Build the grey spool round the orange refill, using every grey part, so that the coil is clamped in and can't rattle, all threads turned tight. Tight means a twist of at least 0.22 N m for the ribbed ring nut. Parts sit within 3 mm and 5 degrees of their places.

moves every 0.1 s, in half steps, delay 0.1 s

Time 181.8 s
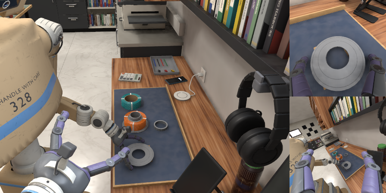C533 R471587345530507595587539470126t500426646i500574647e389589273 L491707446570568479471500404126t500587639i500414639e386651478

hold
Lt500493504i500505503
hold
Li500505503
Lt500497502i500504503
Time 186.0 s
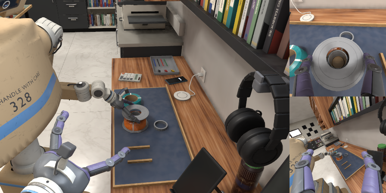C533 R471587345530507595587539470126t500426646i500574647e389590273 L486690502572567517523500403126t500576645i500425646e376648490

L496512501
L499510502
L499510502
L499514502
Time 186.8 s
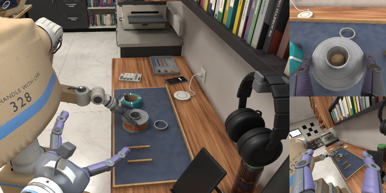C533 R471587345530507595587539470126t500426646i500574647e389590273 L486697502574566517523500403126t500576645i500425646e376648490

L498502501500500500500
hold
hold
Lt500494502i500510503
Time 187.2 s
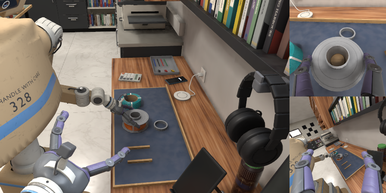C533 R471587345530507595587539470126t500426646i500574647e389590273 L486698502574565517523500403126t500577645i500423645e376648490

L499500502t500501500i500501500
Lt500502499i500498499
L496496501t500504498i500496498
L492480500t500509494i500492495
L487466499i500492495
L485462500t500504497i500496497
L485466500
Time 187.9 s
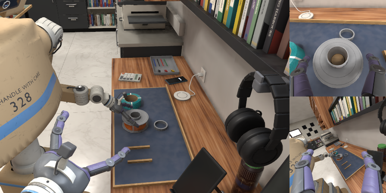C533 R471587345530507595587539470126t500426646i500574647e389590273 L484693502574566517523500403126t500585639i500416640e373647490

L492480500t500499501
L498492501
hold
hold
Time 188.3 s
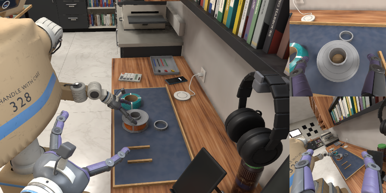C533 R471587345530507595587539470126t500426646i500574647e389590273 L483689501574566517523500403126t500585640i500416640e372647489

L507498502499494504500t500494504i500504503
L519496501497490511500t500488506i500510506
L531496500495486518500t500488505i500510506e572526469
L539496499492482525500t500490502i500511504e605528468
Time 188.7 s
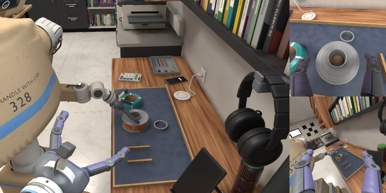C533 R471587345530507595587539470126t500426646i500574647e389590273 L487689501567571520529500404126t500574645i500423645e380650485

L543496498491480527500t500495501i500510502e634524487
L545498496489480528500i500514501e657510520
L545496491487480527500t500498500i500512500e671492556
L548494493486482525500t500491500i500511500e653466617
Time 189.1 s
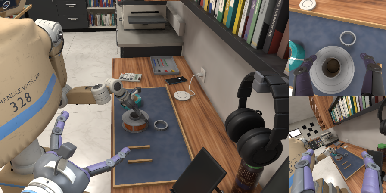C533 R471587345530507595587539470126t500426646i500574647e389590273 L496689499550584522542499409114t500569646i500439647e410653487

L545498504487478529500t500490500i500504500e629450618
L536500517488474530500t500491500i500504500e602454552
L540494508485478527500t500493500i500504500e582470489
L544492500482480526500t500503500i500503500
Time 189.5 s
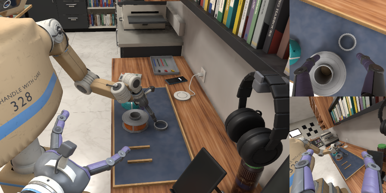C533 R471587345530507595587539470126t500426646i500574647e388589273 L505689499529594520556500417096t500557646i500445647e433644500

L546494500480478524500t500499500i500510500
L544494500479478522500t500498500i500501500
L542494501481480520500t500495500
L539494499482482518500
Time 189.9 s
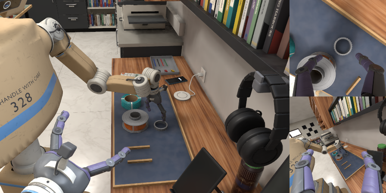C533 R471587345530507595587539470126t500426646i500574647e388589273 L515689499509599509569500427090t500555647i500449647e449635489

L531496500485484514500
L520496498489490511500
L510496499
L502496499498498501500
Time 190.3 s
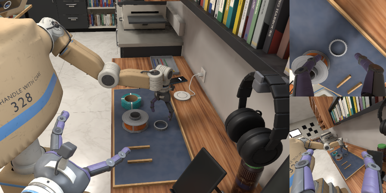C533 R471587345530507595587539470126t500426646i500574647e388589273 L520689498499600500574501433090t500554647i500447647e459625485

hold
hold
hold
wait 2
L495496504
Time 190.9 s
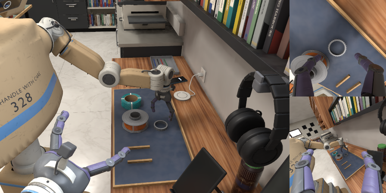C533 R471587345530507595587539470126t500426646i500574647e388589273 L520689498500600500575500433090t500554647i500447647e459625485

hold
hold
hold
L499512502
L499530504
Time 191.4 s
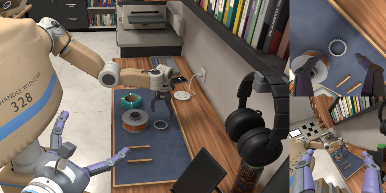C533 R471587345530507595587539470126t500426646i500574647e388589273 L520689498500600500575500434090t500554647i500447647e459625484

L497546503
L497554503499500498500
L497550503
L499538502
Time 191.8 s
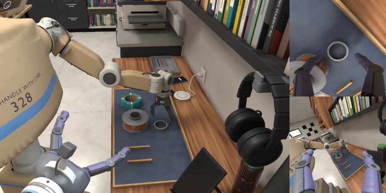C533 R471587345530507595587539470126t500426646i500574647e388589273 L520700498499600500575500433090t500554647i500447647e460624483

L499526502
L498518501
L496510501
hold
